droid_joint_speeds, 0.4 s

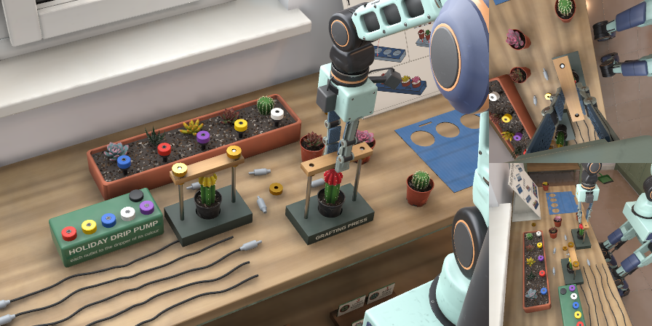R joints 19 10 23 122 -4 48 -82, 409 15 170, 1 1 -100, -100 3 -1, 27. Torso joints 291. Base. Camera -477 704 1183, 64 -36 -68, -47 -88 2

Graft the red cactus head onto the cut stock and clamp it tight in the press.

[-0.01, 0.02, 0.00, 0.01, -0.01, -0.03, 0.01, 0.88, 0.000, 0.000, 0.000, 0.000]
